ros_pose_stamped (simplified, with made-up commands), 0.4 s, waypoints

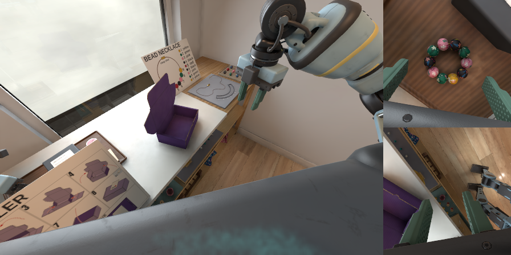R 407 -261 1152, -1 -1 -100, -94 -35 1, 43. L 401 542 888, 11 -4 -99, -34 -94 0, 104. Base. Head -13 49. Camera 114 -17 1420, 64 -14 -76, -22 -98 0
right_pose: {position: {x: 0.4068, y: -0.2611, z: 1.1517}, orientation: {x: 0.821, y: -0.571, z: -0.002, w: 0.006}}
right_gripper: {position: 0.0433}
left_pose: {position: {x: 0.4013, y: 0.5424, z: 0.8879}, orientation: {x: 0.983, y: -0.174, z: 0.056, w: 0.011}}
left_gripper: {position: 0.1042}
base: {forward: 0.0000, left: 0.0000, turn_left: 0.000}
head: {pan: -0.220, tilt: 0.860}

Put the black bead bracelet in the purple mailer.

right_pose: {position: {x: 0.4074, y: -0.2612, z: 1.1512}, orientation: {x: 0.821, y: -0.571, z: -0.003, w: 0.006}}
left_pose: {position: {x: 0.4056, y: 0.5377, z: 0.8434}, orientation: {x: 0.983, y: -0.175, z: 0.056, w: 0.011}}
base: {forward: 0.0000, left: 0.0002, turn_left: 0.000}
